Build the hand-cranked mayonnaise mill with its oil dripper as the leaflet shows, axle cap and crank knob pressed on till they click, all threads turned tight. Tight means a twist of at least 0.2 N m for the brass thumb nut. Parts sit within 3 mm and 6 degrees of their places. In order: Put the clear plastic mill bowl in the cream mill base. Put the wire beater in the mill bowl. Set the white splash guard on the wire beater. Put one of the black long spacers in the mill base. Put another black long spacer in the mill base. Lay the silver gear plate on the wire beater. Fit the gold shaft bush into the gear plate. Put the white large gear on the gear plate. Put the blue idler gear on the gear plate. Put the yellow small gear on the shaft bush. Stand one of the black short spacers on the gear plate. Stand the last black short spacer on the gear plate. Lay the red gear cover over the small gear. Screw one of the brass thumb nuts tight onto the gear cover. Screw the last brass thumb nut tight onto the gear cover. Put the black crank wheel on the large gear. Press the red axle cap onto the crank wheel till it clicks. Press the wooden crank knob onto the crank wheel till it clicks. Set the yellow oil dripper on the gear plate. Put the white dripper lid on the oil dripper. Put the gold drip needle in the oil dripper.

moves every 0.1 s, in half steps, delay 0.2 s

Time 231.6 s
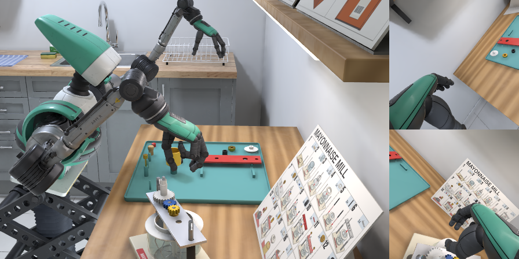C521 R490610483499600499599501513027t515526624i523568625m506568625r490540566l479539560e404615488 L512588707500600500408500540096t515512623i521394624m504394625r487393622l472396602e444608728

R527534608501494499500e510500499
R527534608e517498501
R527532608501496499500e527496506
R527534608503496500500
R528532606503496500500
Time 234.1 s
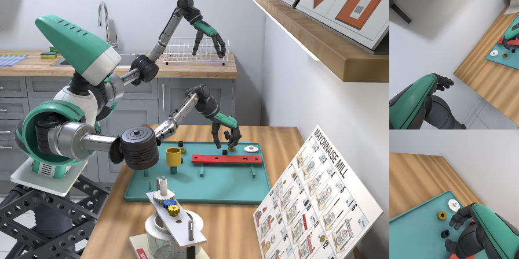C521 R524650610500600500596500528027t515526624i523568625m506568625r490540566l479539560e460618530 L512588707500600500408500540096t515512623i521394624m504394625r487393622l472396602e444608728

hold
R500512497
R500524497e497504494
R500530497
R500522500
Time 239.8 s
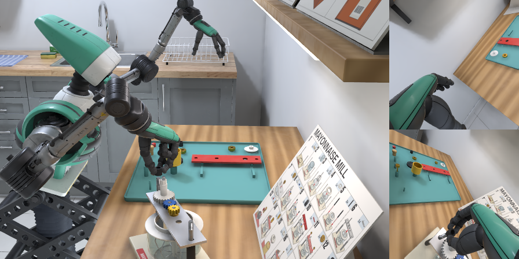C521 R474613485500600501575499566009t515535624i524559625m506558625r490543556l478542551e398616487 L512588706500600500408500540096t515512623i521394624m504394625r487393622l472396602e444608728

R500506500
R500514500t501510498i498493498l500500499
R500516500
R500512500501500501500
R500506500
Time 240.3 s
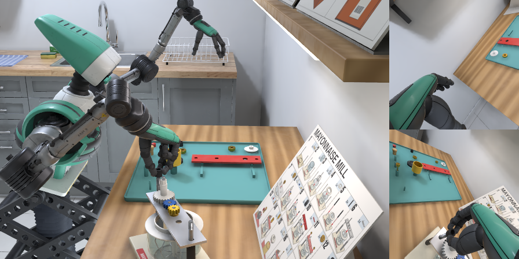C521 R474614485499600500575500566009t515535624i524559625m506558625r490543556l478542551e397616487 L512588707500600500408500540096t515512623i521394624m504394625r487393622l472396602e444608728

hold
hold
R499516501
R500530500
R500538500
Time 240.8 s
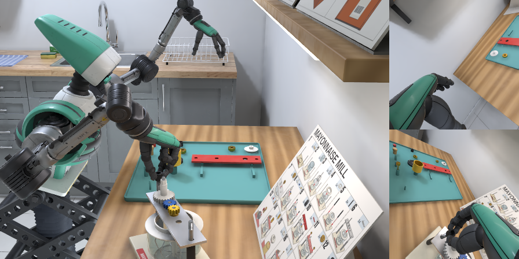C521 R474616485499600501575500566009t515534625i523558625m506558625r490543556l478541551e396616487 L512588706500600500408500540096t515512623i521394624m504394625r487393622l472396602e444608728

R500534500
R500528500
R500520500
hold
R500504500
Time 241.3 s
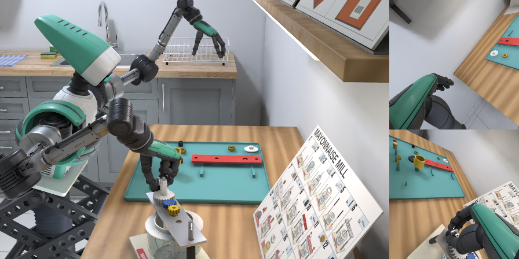C521 R474624485499600501575500566009t515534625i523558625m506558625r490543556l478541551e391617487 L512588706500600500408500540096t515512623i521394624m504394625r487393622l472396602e444608728

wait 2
Rt501508497i499495498m500497499
Rt500503499i500498499m500499499
Rt500499500i500501500m500501500
Rt500499500i500502500m500501500
Rt500498500i500502500m500502500
Rt500498500i500502500m500503500
Rt500495500i500505500m500506500r500499501l500499501
Rt500495500i500506500m500506500r500500503l501497503
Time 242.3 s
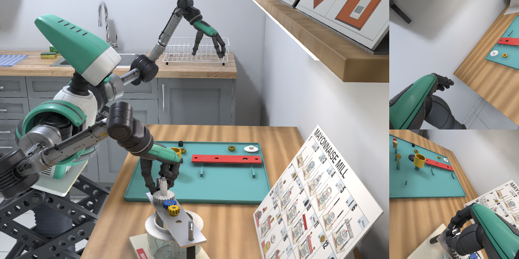C521 R475625485499600501575500566014t515531625i524560625m506560625r490543556l478541551e390617487 L512588707500600500408500540096t515512623i521394624m504394625r487393622l472396602e444608728

Rm500505500r500499505l500499504
Rr500496505l501499503
Rr500498506l501500507
Rr500500504
Rr500501505l500500504
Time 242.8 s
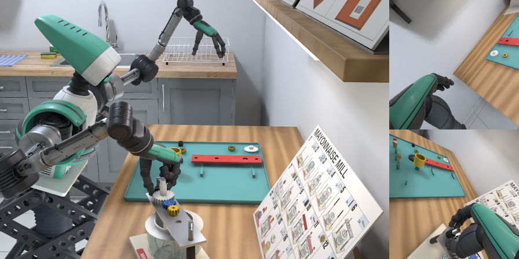C521 R474625485499600501575500566025t514526625i524566625m506567625r490540561l478539555e390617487 L512588707500600500408500540096t515512623i521394624m504394625r487393622l472396602e444608728

Rr500500503
hold
R500496500t501501500
R500480500
R500462503r500500499
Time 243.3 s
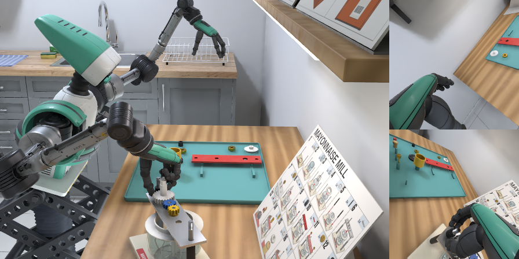C521 R474625485499600501575500566026t514526625i524567625m506567625r490541567l478539560e390617487 L512588706500600500408500540096t515512623i521394624m504394625r487393622l472396602e444608728

R499446514500502500500
R501442531500506500500
R504464564500512500500
R506494594500518500500
R506516608500520500500
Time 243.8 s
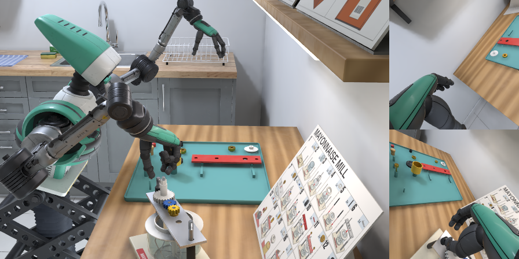C521 R475615489499600501577500564025t515527625i524567625m506567625r490541566l478539560e395617487 L512588706500600500408500540096t515512623i521394624m504394625r487393622l472396602e444608728

R505522611500520500500
R505524611501520499500
R507524609501520499500
R508524611501520499500
R508524611503520500500
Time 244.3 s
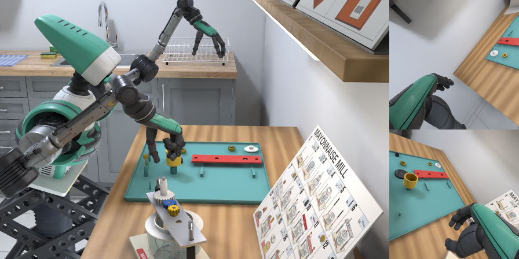C521 R477619516499600500587501549025t515527625i524567625m506567625r490541566l478539560e389616487 L512588707500600500408500540096t515512623i521394624m504394625r487393622l472396602e444608728

R507524609503520500500
R507524609500520500500
R507522609500520500500e573504504
R507522609500520500500e584502510
R507522609501520499500
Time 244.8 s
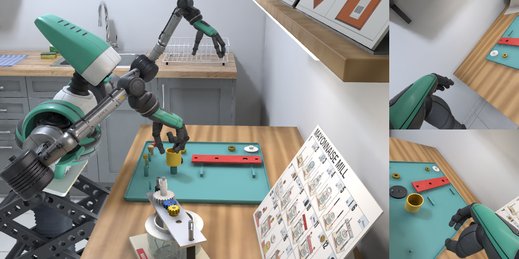C521 R479625544499600500594501533025t515527625i524567625m506567625r490541566l478539560e398617487 L511588706500600500408500540096t515512623i521394624m504394625r487393622l472396602e444608728

R507524609500520500500
R507522609500520500500
R506524608500520500500
R506526608501520499500e607492565
R506528608500520500500e603486579
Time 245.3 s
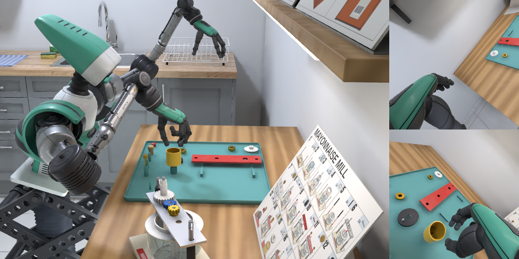C521 R481630569499600500598501517025t515527625i524567625m506567625r490541566l478539560e425618494 L512588706500600500408500540096t515512623i521394624m504394625r487393622l472396602e444608728

R507530607500520500500e596488586
R507532607500518500500e583478592
R506534605500518500500e564452593
R506534605501520499500e553442598
R506534605501520499500e544444603
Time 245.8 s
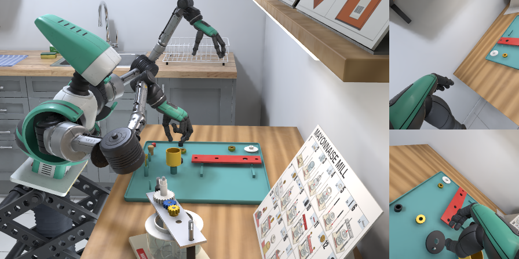C521 R483639599499600500600501498025t515527625i524567625m506567625r490541566l478539560e450614515 L512588707500600500408500540096t515512623i521394624m504394625r487393622l472396602e444608728

R506534602500520500500e538458608
R506532594500518500500e526460603
R505528584503516500500e518476594
R504520564503512500500e510486571
R503512543501508499500e507500547
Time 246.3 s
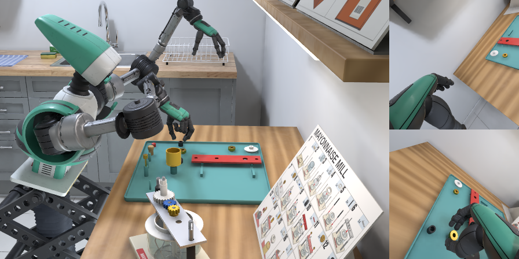C521 R485647625500600499598500481025t515527625i524567625m506567625r490541566l478539560e461601542 L512588707500600500408500540096t515512623i521394624m504394625r487393622l472396602e444608728

R502506520e504504526
Re501502507
hold
hold
R497512500
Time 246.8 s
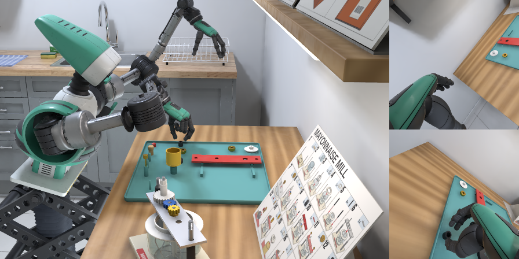C521 R485650633500600500597500476025t515527625i524567625m506567625r490541566l478539560e463600553 L512588707500600500408500540096t515512623i521394624m504394625r487393622l472396602e444608728

R499522499
R499526499
R500522500
R500514500
hold
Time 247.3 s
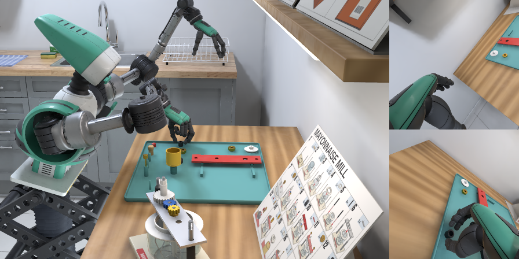C521 R485654633500600500597500476025t515527625i524567625m506567625r490541566l478539560e463602553 L512588707500600500408500540096t515512623i521394624m504394625r487393622l472396602e444608728

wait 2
Rt500506500i500496500m500496500
hold
Rt500505500i500495500m500496500
Rt500505500i500495500m500496500
Rt500505500i500495500m500496500
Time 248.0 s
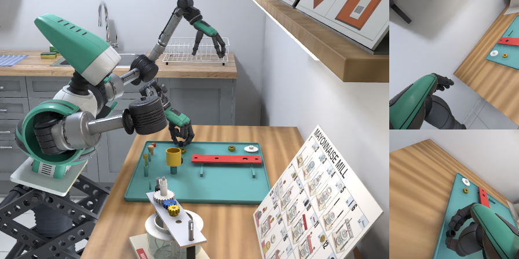C521 R485655633500600500597500477020t515530625i524565625m506565625r490541566l478539560e463603553 L512588707500600500408500540096t515512623i521394624m504394625r487393622l472396602e444608728

Rt500505500i500495500m500496500
Rt500503499i500499500m500499500
Rt500507497i499497498m500498498r500500499l501500499
Rt501512496i499496498m500496498r500500497l501500497
Rt501512496i499495498m500495498
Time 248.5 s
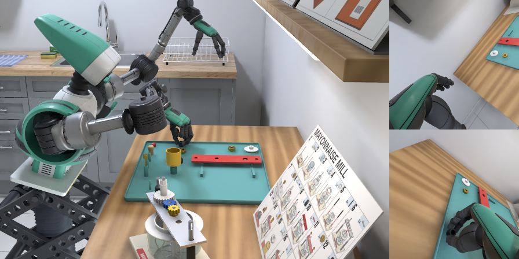C521 R485655633501600500597499477011t515534625i524559626m506561626r490541566l478539560e463603553 L512588707500600500408500540096t515512623i521394624m504394625r487393622l472396602e444608728

Ri499494498r500500497l501500497
Rr500500497l501500497
hold
Rr500500497l500500498
Rl500500498
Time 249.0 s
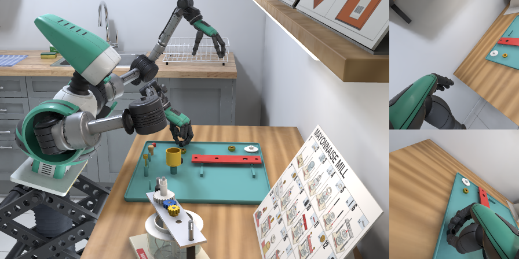C521 R485655633500600500597500477009t515536624i524559625m506561625r490540562l479539556e463603553 L512588707500600500408500540096t515512623i521394624m504394625r487393622l472396602e444608728

R499488499r500501497
R499470499
R500458482500502500500m500494498l500501499
R501456450r499501498l500501499e481462452
R503458419501504501500e472456423
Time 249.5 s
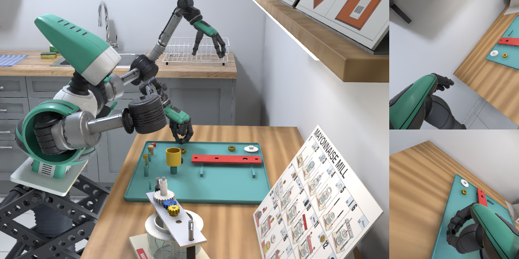C521 R485651632501600500597499477009t515536624i524559625m506561625r491541558l479539553e463602553 L512588707500600500408500540096t515512623i521394624m504394625r487393622l472396602e444608728

R504456402500506500500e464466409
R503458395499508501500r500502499l500501499e463486405
R503460393499508501500e458498406
R504458391499508501500e451500407
R504458391499506501500e444504408
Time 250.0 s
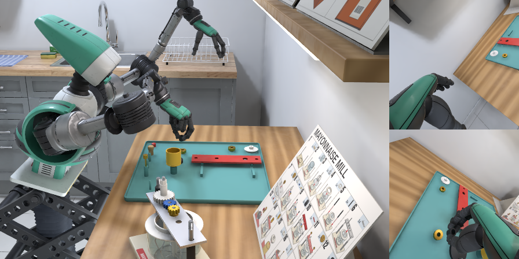C521 R486641610500600500596500472009t515536624i524559625m506561625r490543556l478541551e456595534 L512588706500600500408500540096t515512623i521394624m504394625r487393622l472396602e444608728

R503460393500506500500e439506417
R503462393500508500500
R504466391500508500500
R505476388499508501500
R506482387497508500500
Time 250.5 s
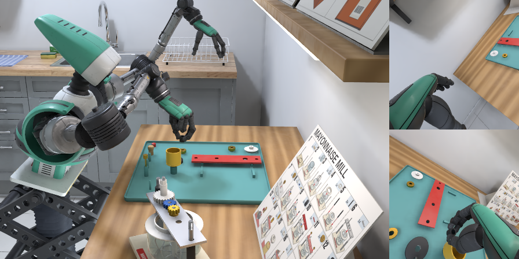C521 R487631585500600501594500466009t515536624i524559625m506561625r490543556l478541551e442596511 L512588706500600500408500540096t515512623i521394624m504394625r487393622l472396602e444608728

R506484387497508500500e425526444
R503484387500506500500e421526450
R503482387500506500500
R505484386500508500500
R506484387497508500500
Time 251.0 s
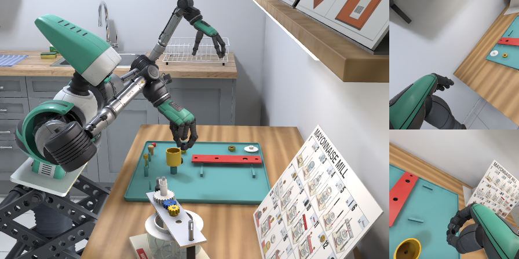C521 R488626554500600501592501460009t515536624i524559625m506561625r490543556l478541551e423603496 L512588707500600500408500540096t515512623i521394624m504394625r487393622l472396602e444608728

R505484386497508500500
R505482386499508499500
R505482386500508500500
R503484387500508500500
R503484387499508499500
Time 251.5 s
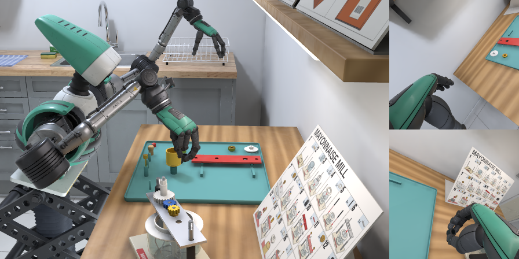C521 R489623527500600501589501455009t515536624i524559625m506561625r490543556l478541551e407611489 L512588707500600500408500540096t515512623i521394624m504394625r487393622l472396602e444608728

R505484386499508499500
R506482387499508499500
R506482387499508499500
R503484387497508500500
R503484387499508501500
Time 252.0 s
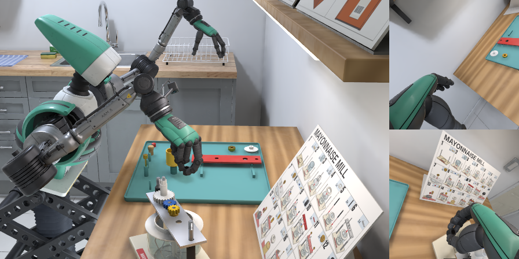C521 R490618495500600501586501448009t515536624i524559625m506561625r490543556l478541551e400615488 L512588706500600500408500540096t515512623i521394624m504394625r487393622l472396602e444608728

R505484386500508500500
R505484386499508499500
R505486386499508499500e518486505
R506486387499508499500e524478508
R506484393497508500500t502510497m500494497l500501500
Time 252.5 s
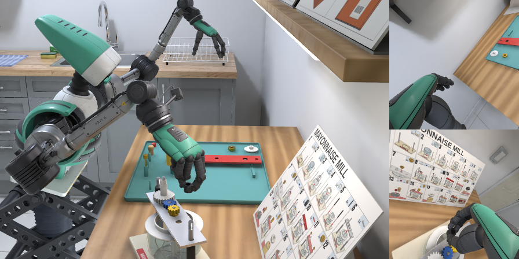C521 R491615466499600502582502443009t515536624i524559625m506561625r490543556l478541551e402614488 L512588706500600500408500540096t515512623i521394624m504394625r487393622l472396602e444608728

R504488400497506500500
R504492418497506500500
R505498439
R503500465
hold
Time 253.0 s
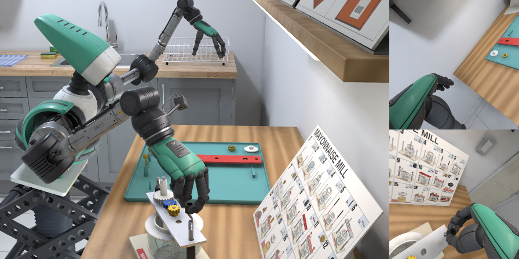C521 R492612441499600502579502438009t516536624i524559625m506560625r490544556l478542551e410608490 L512588706500600500408500540096t515512623i521394624m504394625r487393622l472396602e444608728

hold
R501498501499502499500
hold
R500500500
hold
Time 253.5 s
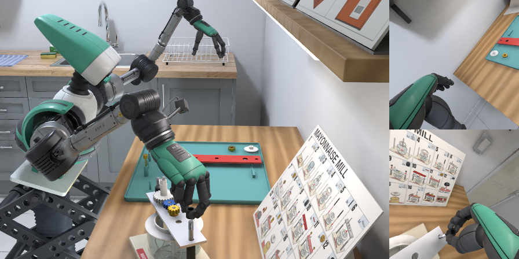C521 R492613438499600501578501438009t516536624i524559625m506560625r490544556l478542551e413607491 L512588707500600500408500540096t515512623i521394624m504394625r487393622l472396602e444608728

R499504501
R500510503
R501516501t500510497
R501516501
R500512500
hold
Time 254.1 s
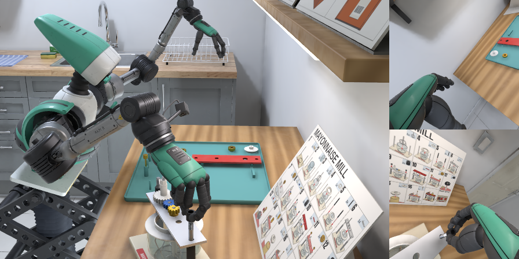C521 R493615438500600501578501437009t516536624i524559625m506560625r490544556l478542551e412608490 L512588706500600500408500540096t515512623i521394624m504394625r487393622l472396602e444608728

hold
hold
R499512501
R499528501
R500538500
R500536500
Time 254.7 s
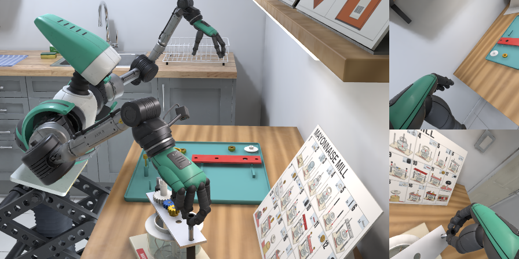C521 R493617438500600501578501438009t516536624i524559625m506560625r490544556l478542551e410609490 L512588707500600500408500540096t515512623i521394624m504394625r487393622l472396602e444608728

R500528500
R500520500
hold
hold
hold
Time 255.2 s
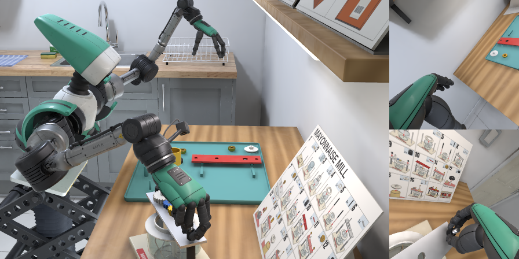C521 R493625438500600501578501437009t516536624i524559625m506560625r490544556l478542551e407613489 L512588706500600500408500540096t515512623i521394624m504394625r487393622l472396602e444608728

Rt500505499i499498500m500497499
Rt500501500i500499500m500499500
Rt500499500i500501500m500501500
Rt500499500i500502500m500502500
Rt500498500i500503500m500503500
Rt500497500i500503500m500503500
Rt500493500i500505500m500506500r500498503l501498502
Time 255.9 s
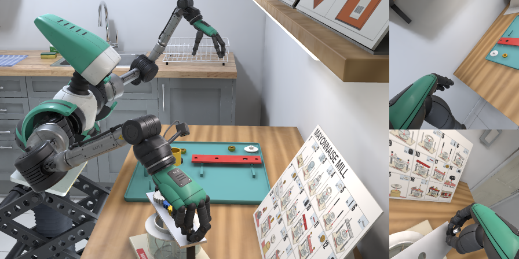C521 R493625438500600501578501437013t516534625i524561625m506562625r490544556l478542551e407613489 L512588706500600500408500540096t515512623i521394624m504394625r487393622l472396602e444608728

R497500500m500504500r500499503l500499503
Rt499496499m500502500r500498506l501498506
Rr500499504l500500504
Rl500500502
Rr500500502l500500502
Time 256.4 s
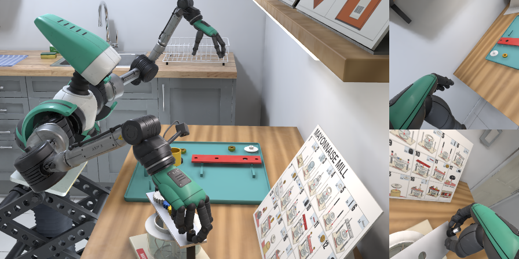C521 R493626438500600501578501437025t516527625i524566625m507567625r490542559l478540554e406613489 L512588707500600500408500540096t515512623i521394624m504394625r487393622l472396602e444608728

Rr500500502
Rr500500502
Rr500500502l501500501
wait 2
R500480500t500494500i500507500m500506500r500499501l500499501
R503464506t500488500i500512500m500512500
R507462534500506500500t500484500i500516500m500516500
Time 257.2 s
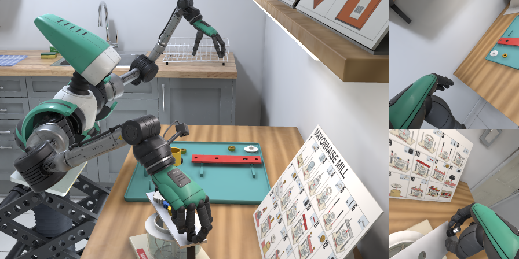C521 R492626438500600501578501437025t515527624i524567625m506567625r490541565l479540559e406613489 L512588706500600500408500540096t515512623i521394624m504394625r487393622l472396602e444608728

R512474567500512500500t500483500i500517500m500517500
R516488593500516500500t500488500
R520502606501518501500
R522514612501518501500
R522522612501518501500e504496502 Le501500501
